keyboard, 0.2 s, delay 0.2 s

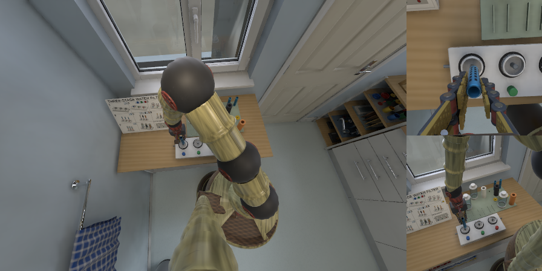R -146 884 318, 1 100 0, 100 -1 9, 20. Camera 1062, 0 93 36, 100 0 0

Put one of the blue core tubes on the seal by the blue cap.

> x20
